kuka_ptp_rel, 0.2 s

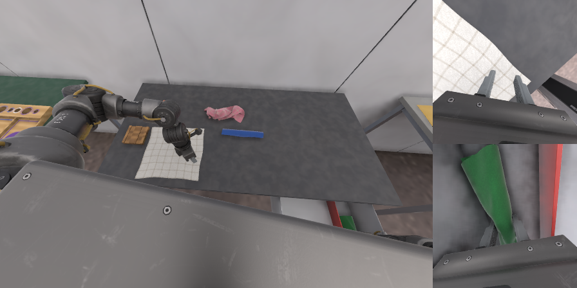R joints 33 63 -122 61 -4 -3 -84, 197 -684 648, 3 -17 -98, -14 98 -17, 32. L joints 66 38 -96 118 -69 -26 112, 386 191 872, 2 -17 -99, -78 -61 9, 40. Torso joints 844. Base. Head 12 60. Camera 116 13 1523, 49 10 -87, 21 -98 0

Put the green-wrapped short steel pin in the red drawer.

R: PTP_REL {A1 -0.07, A2 -0.08, A3 0.01, A4 -0.12, A5 0.03, A6 0.03, A7 0.03}
R: GRIP(22.3)
